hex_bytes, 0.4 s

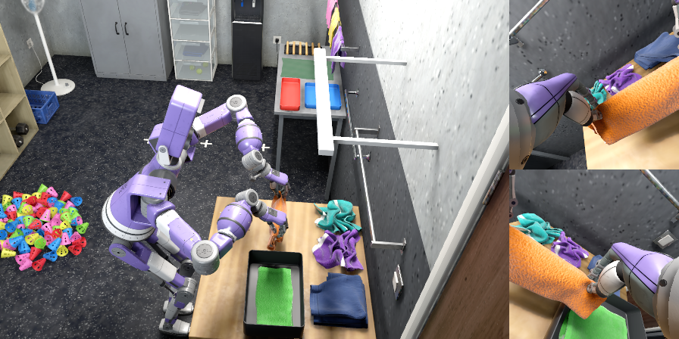R 126 1383 1213, 14 99 -1, 99 -14 -9, 5, tips 13 33 125, 23 53 126, 9 53 127, -13 49 123. L 145 1384 1420, 14 99 -1, -99 14 9, 3, tips 18 -39 124, 21 -59 126, 2 -55 126, -12 -49 121. Base. Camera 2391, 1 66 75, 100 -2 0

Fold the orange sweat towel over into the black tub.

800800800800800800FFF800800800800800800800800800800800800800800800800800800FFF800800800800800800800800800800800800732519806
